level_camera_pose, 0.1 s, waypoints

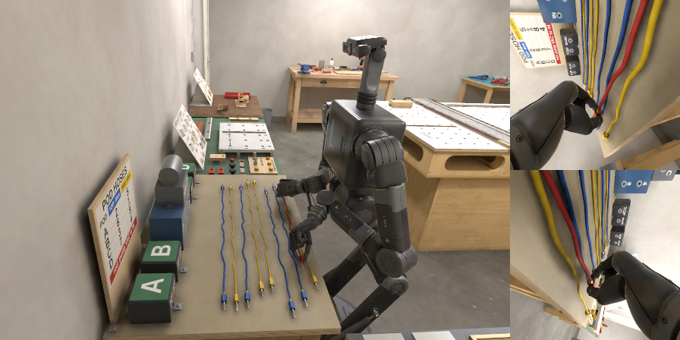R 162 753 1321, -7 63 78, -100 0 -8, 1, tips 15 36 124, 20 60 126, 7 45 63, -10 43 56, -22 42 51. L 196 753 896, 6 63 -78, 100 1 8, 2, tips 15 -36 124, 17 -60 125, 7 -45 63, -10 -43 56, -22 -42 51. Base. Camera 784, 2 43 90, 100 -5 0
R540688580493563578400500492001t500500500i500500500m500500500r500500500l500500500 L549688474506563422600501508002t500500500i500500500m500500500r500500500l500500500 B500500500

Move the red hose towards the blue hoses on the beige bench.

R540693580494563577400500492000t506528487i502470485 L549693474506563423600500508000t502479492i502520492r500500499 B501500500
